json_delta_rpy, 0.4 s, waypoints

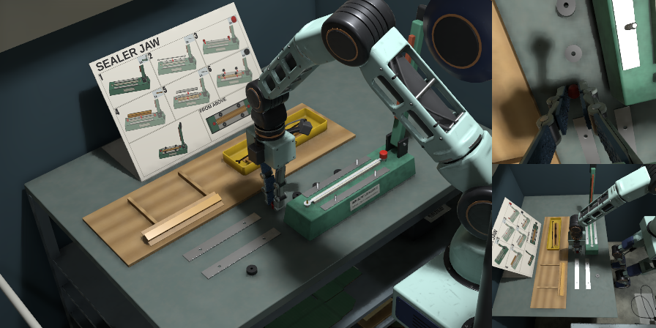R 526 82 26, 0 0 -100, -100 0 0, 17. Base. Camera -523 875 1151, 65 -45 -61, -61 -79 -8

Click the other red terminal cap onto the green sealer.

{"arm": {"position": {"x": 0.0, "y": 0.0, "z": 6.5}, "grip": 0.07}, "base": {"forward": 0.1, "left": -0.1, "turn_left": 0.0}}
